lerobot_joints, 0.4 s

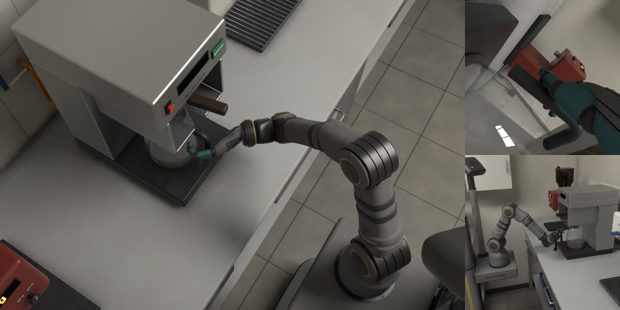R joints 28 20 4 118 -73 -74 -45, 558 -19 158, 99 11 -4, -10 99 8, 0, tips 54 80 67, 19 68 88, 4 71 93. Torso joints 519. Camera 125 445 1238, 27 -38 -88, -84 -54 -2
{"j1.pos": 27.7, "j2.pos": 19.6, "j3.pos": 4.0, "j4.pos": 117.8, "j5.pos": -72.8, "j6.pos": -74.4, "j7.pos": -45.0, "grip.pos": 0, "thumb_x.pos": 54.1, "thumb_y.pos": 80.0, "thumb_z.pos": 66.9, "index_x.pos": 19.3, "index_y.pos": 68.0, "index_z.pos": 88.4, "middle_x.pos": 4.2, "middle_y.pos": 70.9, "middle_z.pos": 93.1, "t1.pos": 519.0}

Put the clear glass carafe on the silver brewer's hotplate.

{"j1.pos": 28.9, "j2.pos": 15.6, "j3.pos": 3.2, "j4.pos": 123.9, "j5.pos": -73.8, "j6.pos": -76.8, "j7.pos": -46.6, "grip.pos": 0, "thumb_x.pos": 54.7, "thumb_y.pos": 79.5, "thumb_z.pos": 67.1, "index_x.pos": 19.2, "index_y.pos": 68.4, "index_z.pos": 88.4, "middle_x.pos": 3.9, "middle_y.pos": 70.5, "middle_z.pos": 93.0, "t1.pos": 519.0}
